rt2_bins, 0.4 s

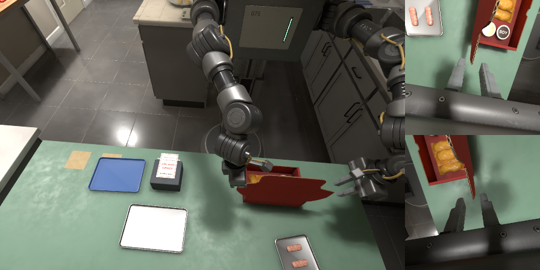R 698 -94 224, -2 26 -97, 100 1 -2, 26. L 702 229 224, -2 -26 -97, -100 2 1, 26. Base. Camera 984 -211 866, -58 -3 -81, -7 100 2

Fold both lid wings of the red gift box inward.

0 128 129 125 128 128 128 194 128 128 126 128 128 128 196 128 128 128
